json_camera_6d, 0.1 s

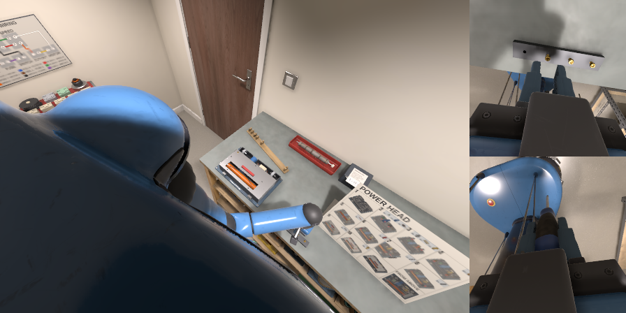R 234 642 689, 0 56 83, 66 63 -42, 30. L 272 331 789, 0 56 83, 71 58 -39, 22. Base. Head 44 56. Camera 1728, 0 -56 -83
{"right": {"position": [0.234, 0.642, 0.689], "rotation": [0.755, -0.544, 0.366, 0.656, 0.626, -0.423], "gripper": 0.030}, "left": {"position": [0.272, 0.331, 0.789], "rotation": [0.704, -0.589, 0.397, 0.710, 0.584, -0.393], "gripper": 0.022}, "base": [0.000, 0.000, 0.000], "head": [0.769, 0.975]}

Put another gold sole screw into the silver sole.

{"right": {"position": [0.234, 0.642, 0.689], "rotation": [0.755, -0.544, 0.366, 0.656, 0.626, -0.423], "gripper": 0.000}, "left": {"position": [0.273, 0.336, 0.799], "rotation": [0.704, -0.589, 0.396, 0.710, 0.584, -0.394], "gripper": 0.022}, "base": [0.000, 0.000, 0.000], "head": [0.769, 0.974]}
